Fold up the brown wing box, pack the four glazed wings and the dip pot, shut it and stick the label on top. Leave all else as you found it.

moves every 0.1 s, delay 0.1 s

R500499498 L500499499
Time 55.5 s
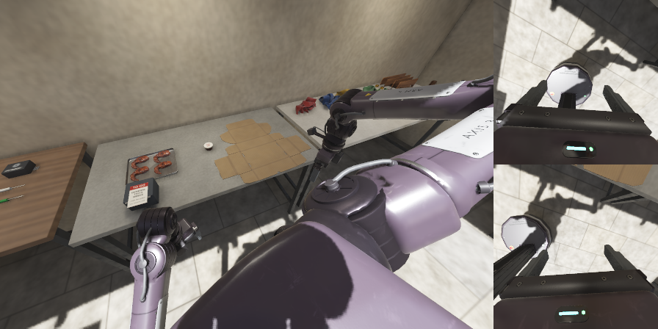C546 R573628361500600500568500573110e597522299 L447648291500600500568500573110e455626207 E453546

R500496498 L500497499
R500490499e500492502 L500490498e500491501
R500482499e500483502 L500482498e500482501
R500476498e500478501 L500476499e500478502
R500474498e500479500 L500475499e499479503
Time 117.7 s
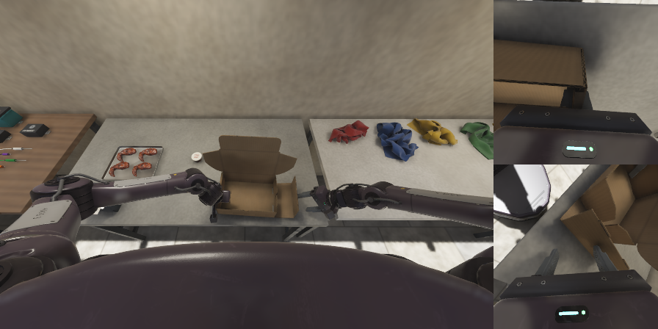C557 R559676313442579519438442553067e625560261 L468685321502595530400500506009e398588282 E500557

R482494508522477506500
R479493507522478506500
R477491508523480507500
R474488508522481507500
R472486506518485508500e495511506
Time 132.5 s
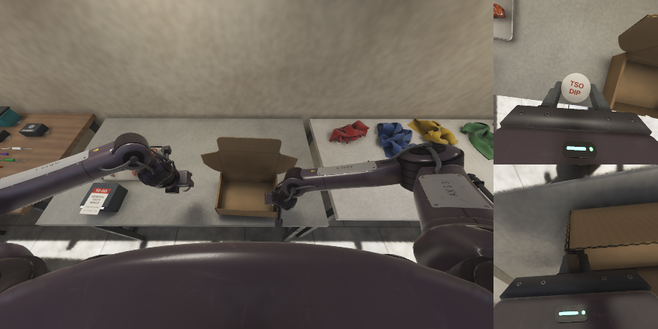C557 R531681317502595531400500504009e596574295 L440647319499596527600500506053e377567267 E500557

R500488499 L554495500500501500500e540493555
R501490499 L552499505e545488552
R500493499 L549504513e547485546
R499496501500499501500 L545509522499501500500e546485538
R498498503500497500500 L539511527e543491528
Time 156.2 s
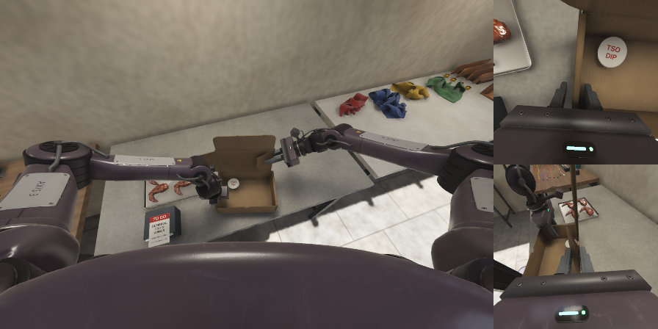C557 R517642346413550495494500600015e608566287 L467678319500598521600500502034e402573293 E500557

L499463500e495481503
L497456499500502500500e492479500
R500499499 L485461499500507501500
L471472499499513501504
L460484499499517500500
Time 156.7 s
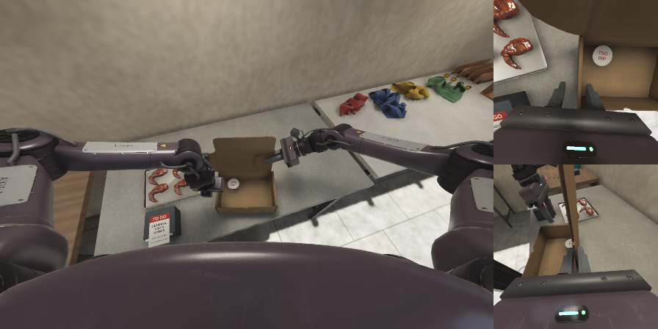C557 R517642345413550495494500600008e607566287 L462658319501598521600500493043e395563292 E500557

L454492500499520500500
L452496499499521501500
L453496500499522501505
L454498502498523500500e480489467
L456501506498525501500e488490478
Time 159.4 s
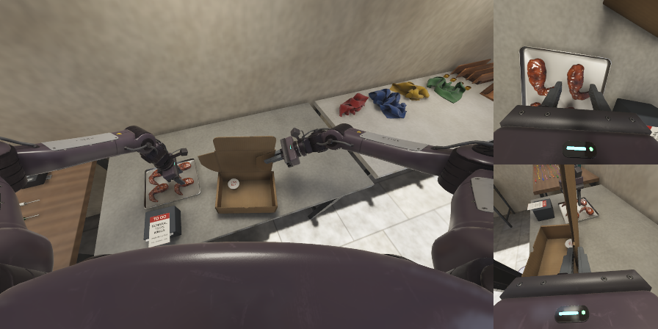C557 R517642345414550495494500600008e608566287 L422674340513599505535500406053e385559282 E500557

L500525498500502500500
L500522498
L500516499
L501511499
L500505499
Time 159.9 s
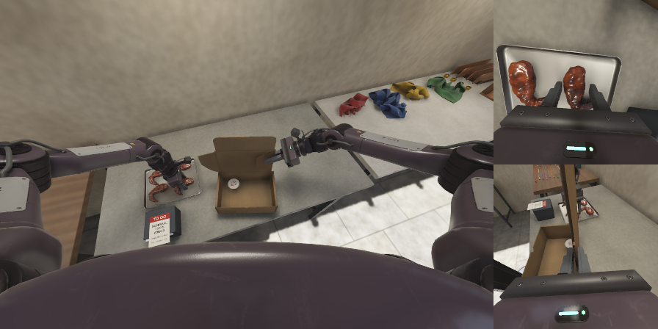C557 R517642345414550495494500600008e608566286 L422686339513599504532500405053e390565286 E500557

hold
L500499499
L500499499500501500497
hold
hold
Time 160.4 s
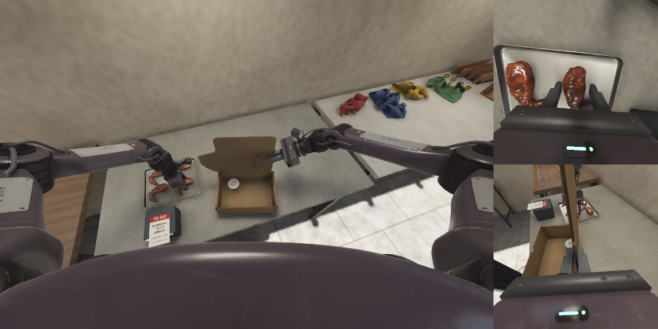C557 R517642345414550495494500600008e608566287 L422687339513599504531500405053e390566286 E500557

hold
hold
L501499499501500500497
hold
L500499498500499500497
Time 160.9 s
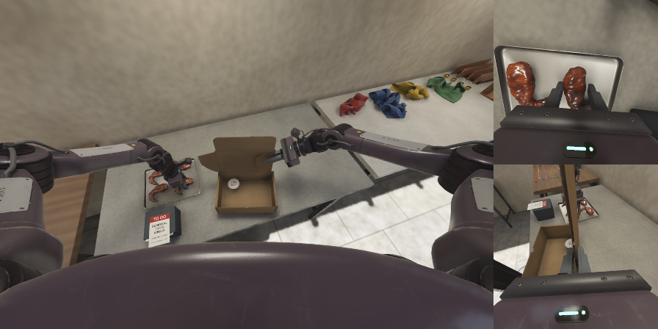C557 R517642345413550495494500600008e608566286 L422687339513599505531500405047e390566286 E500557

hold
L500499499500500500497
hold
L500500499500500500497
hold
hold
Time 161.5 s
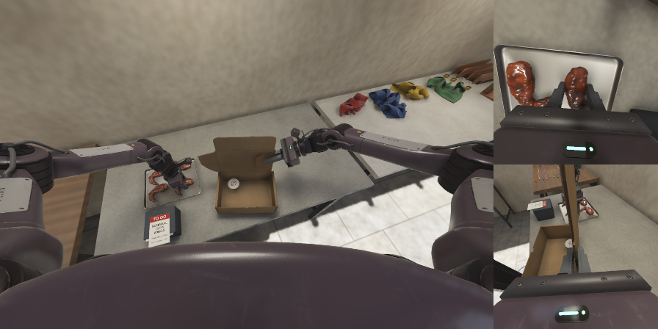C557 R517642345414550495494500600008e608566287 L422687339513599505532500405040e390566286 E500557

L500499499500500500497
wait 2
L500487499
L500473499
L500460499e490479495
L501454495500499500500e488475492
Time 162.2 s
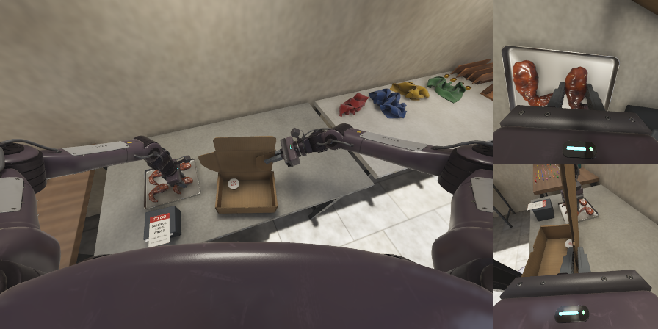C557 R517642345413550495494500600008e608566286 L422681339513599505532500405039e388563284 E500557

L503455484500497500500
L504461473500494500500
L506468464500492500500
L510474460499491500500
L522481466499491500500
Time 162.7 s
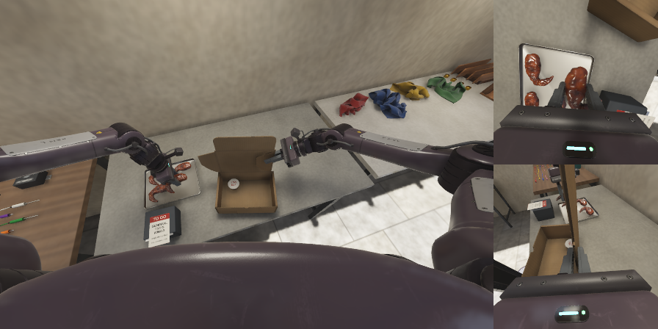C557 R517642345413550495494500600008e608566286 L424659329513599506540501408039e377552272 E500557

L534486476500491500500
L544493487500493500500
L549498495499494500500e518502533
L550500498499495500500e525501539
L550499498500495500500
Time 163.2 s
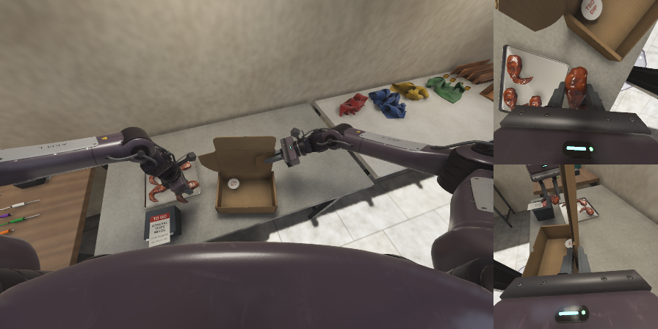C557 R517642346413550495494500600008e608566287 L443653319512599508553500415039e379552275 E500557

L549501498500494499500
L548505500500492499500
L547510503500490500500
L544513506500489500500e543513530
L535512506500490500500
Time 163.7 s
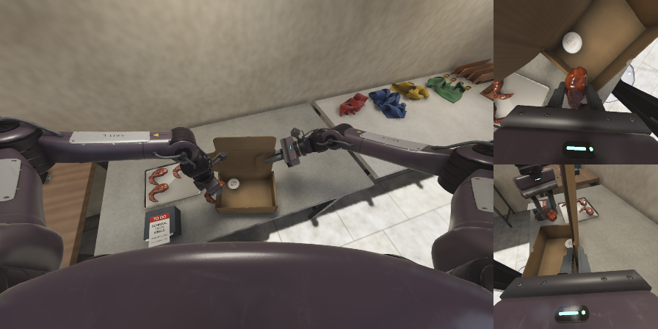C557 R517642346414550495494500600008e608566287 L469656319511599509564500424039e397557294 E500557

L525508505501493499500
L512504501
L502501499500499500500
hold
L499499499
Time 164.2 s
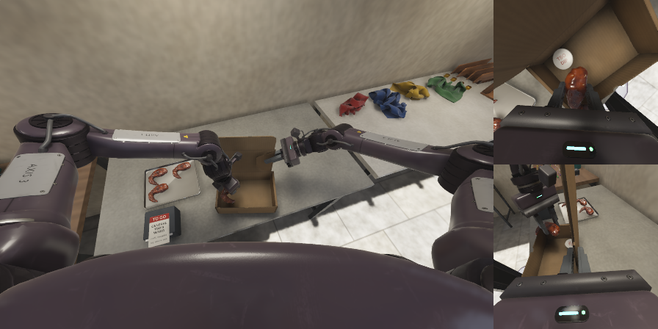C557 R517642345413550495494500600008e608566286 L481660321510599510573500431039e407561300 E500557

hold
hold
L499499499
L498499499
hold
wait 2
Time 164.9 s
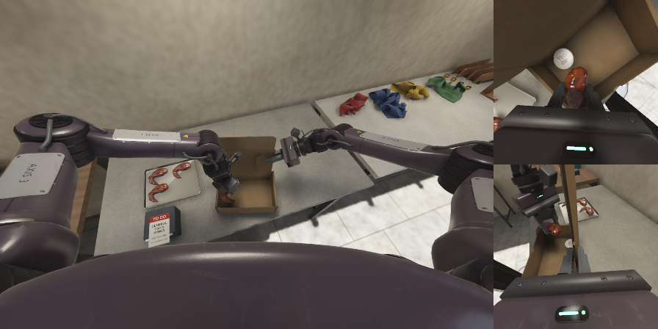C557 R517642345413550495494500600008e608566287 L481660321510599510572500431039e407561300 E500557

L499508499
L499518498500499500500
L499526498
L499531498501499500500
L499530498
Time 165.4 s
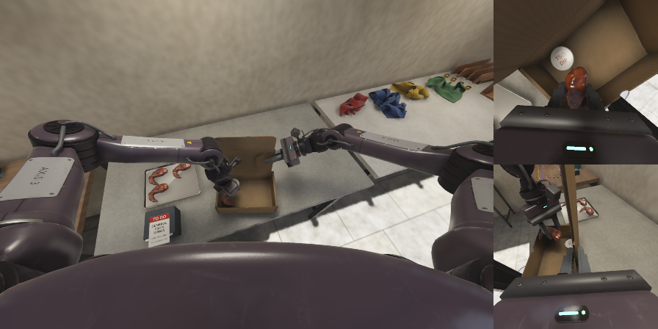C557 R517642345413550495494500600008e608566287 L481669321509599510573500432039e409565300 E500557

L500527498500499499500e508512500
L500524499
L499522499
L499518498
L500513499501500500512
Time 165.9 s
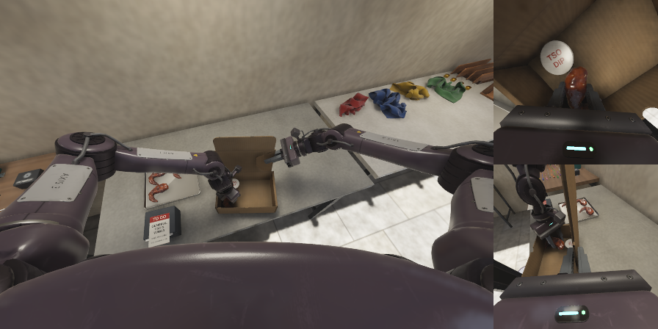C557 R517642345413550495494500600008e608566287 L480684321510599510574500433039e412573299 E500557

L499506499
L499501499500500500500
hold
hold
hold
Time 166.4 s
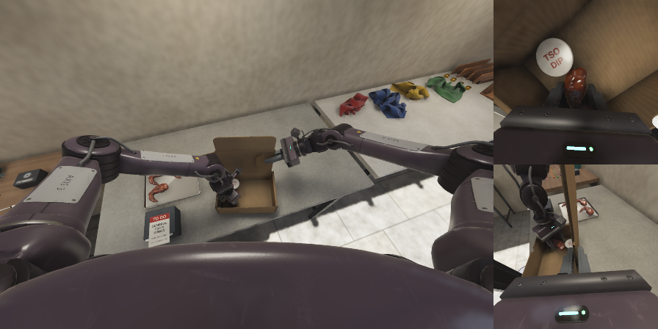C557 R517642345413550495494500600008e608566287 L481686321509599510574500433051e413575299 E500557

hold
hold
L500486499
L500470499
L499457500e491477504
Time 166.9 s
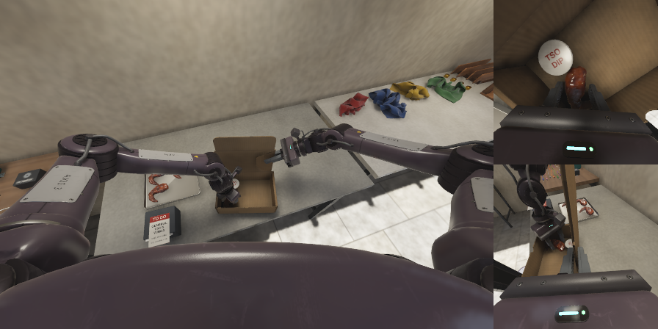C557 R517642345413550495494500600008e608566286 L481682321510599511574500433051e412574299 E500557

L498450498e490474503
L491449497500502500500e485472499
L481456494500504500500
L466468491500506500500
L453481490499508500500
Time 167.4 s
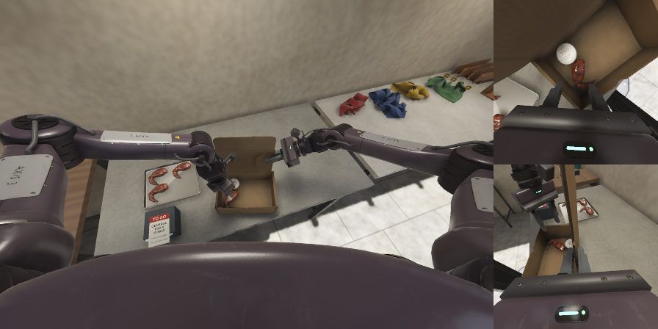C557 R517642345413550495494500600008e608566286 L475657320510599511571500430051e403560298 E500557

L447490492499508500500
L445495494500506500503
L446497497500505500500e468490463
L446499499500504500500e473491463
L446500501500504501500e478494465
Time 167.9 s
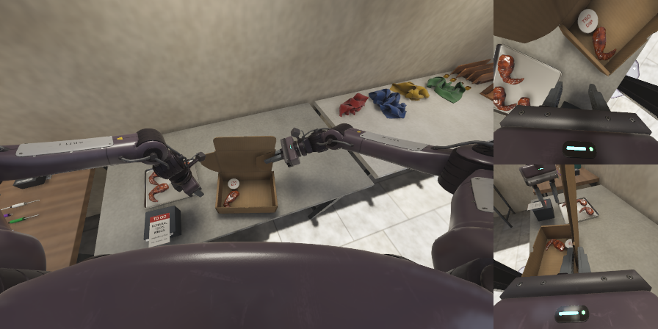C557 R517642346413550495494500600008e608566287 L446653317512599509562500421052e382553279 E500557

L447502502500504501500e482496468
L448506506500504500500e488497475
L450511510500504500500
L452516515500505501500
L454520518500505501500
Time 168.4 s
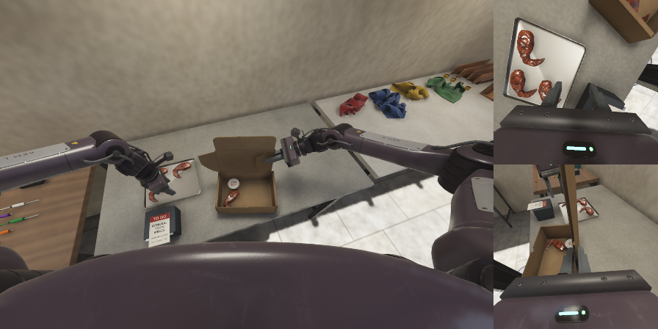C557 R517642346414550495494500600008e608566287 L418657321512599508556500417054e373551262 E500557

L455520519501505500500
L457519518501505500500
L465516514500504501500
L476511511
L488504505
